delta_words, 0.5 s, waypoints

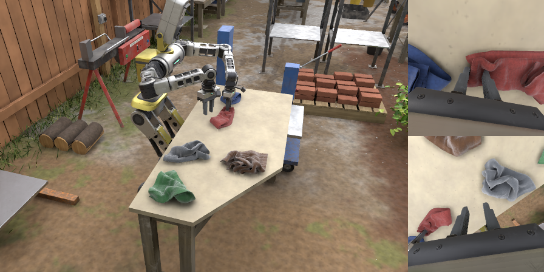R 30 822 1444, 0 100 0, -72 0 -69, 30. L 167 1027 1847, -4 99 -10, -38 -10 -92, 27. Base. Camera 1803, 1 56 83, 100 -1 0

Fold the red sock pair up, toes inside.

R right 0 tipaway 0 L left 3 down 3 near 3 tipaway 0 close 17
